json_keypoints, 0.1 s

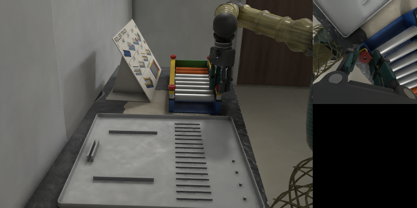R 464 -209 870, 0 0 -100, 56 -83 0, 38. Base. Camera 720 989 1335, -1 -91 -41, -100 1 1
{"arm": {"points": [464.1, -209.4, 990.2, 447.6, -185.3, 870.3, 480.1, -232.9, 870.1]}, "base": [0.0, 0.0, 0.000]}

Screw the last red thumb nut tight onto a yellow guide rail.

{"arm": {"points": [463.9, -209.0, 990.2, 438.6, -194.2, 870.3, 488.3, -223.3, 870.1]}}
